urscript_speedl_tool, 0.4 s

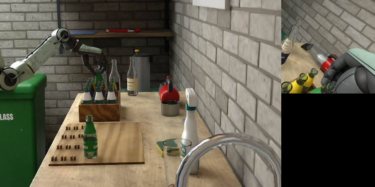R -220 358 2148, 24 96 16, 87 -28 40, 16, tips 20 38 148, 31 73 150, 8 73 150, -14 52 67. Base. Camera 1466, 0 22 98, 100 1 0

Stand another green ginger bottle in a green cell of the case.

speedl(in_tool([0.007, 0.008, 0.076, 0.20, -0.08, -0.01]), a=5)
rq_move(253)
set_thumb([0.000, 0.000, 0.000])
set_index([0.000, 0.000, 0.000])
set_middle([0.000, 0.000, 0.000])
set_ring([0.000, 0.000, 0.000])
set_base([0.000, 0.000, 0.000])
